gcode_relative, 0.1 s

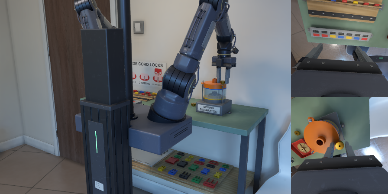R 426 -248 174, 0 0 -100, -23 -97 0, 36. L 332 415 197, 0 0 -100, 0 -100 0, 110. Base. Camera -914 -741 442, 78 57 -24, 58 -81 -2

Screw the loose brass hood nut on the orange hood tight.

T1 G91 G1 X0.0 Y0.0 Z0.0 A0.0 B0.1 C12.1 S35.6
